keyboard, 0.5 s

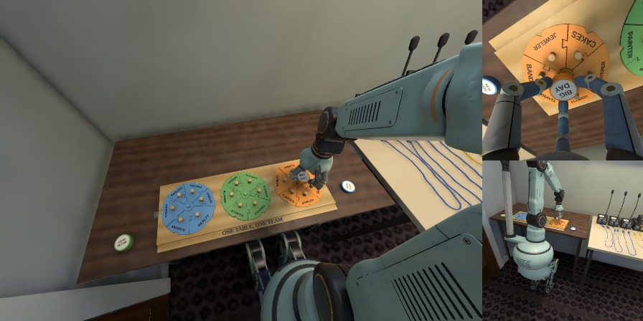R 224 505 273, 0 100 1, -73 0 68, 41, tips 0 -27 146, 25 15 146, -25 16 146. Base. Head -12 56. Camera 1358, 0 83 56, 100 0 0

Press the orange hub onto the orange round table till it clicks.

> a5 f21 q1 x15
